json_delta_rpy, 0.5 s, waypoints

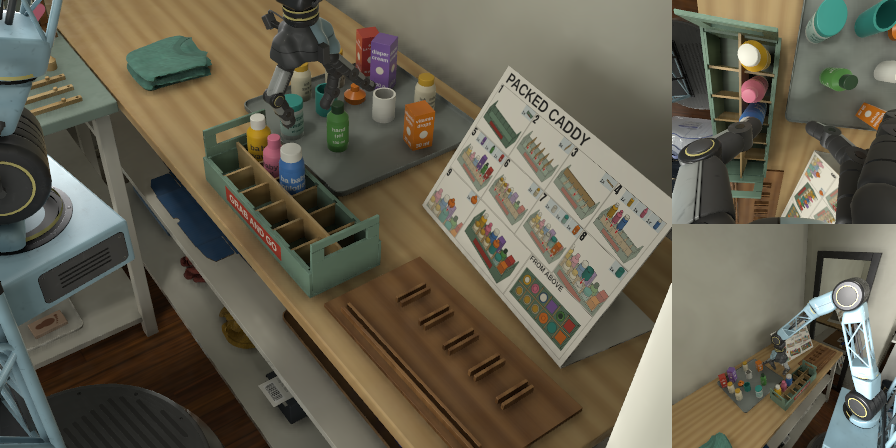R 587 -63 977, 4 0 -100, 99 -9 4, 60, tips 0 -43 175, 30 125 157, 0 40 178, -30 121 160. Base. Camera -223 -967 1778, 52 53 -67, 72 -70 0

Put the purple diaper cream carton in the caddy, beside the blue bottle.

{"arm": {"position": {"x": 194.8, "y": 76.8, "z": 0.3}, "rotation": {"roll": -0.2, "pitch": 0.3, "yaw": 14.7}, "grip": 0.40, "thumb": {"thumb_x": 0.0, "thumb_y": -0.7, "thumb_z": 0.1}, "index": {"index_x": 0.0, "index_y": -0.7, "index_z": -0.2}, "middle": {"middle_x": 0.0, "middle_y": 0.5, "middle_z": 0.0}, "ring": {"ring_x": 0.0, "ring_y": 3.5, "ring_z": -3.4}}, "base": {"forward": 0.1, "left": 0.0, "turn_left": 0.0}}
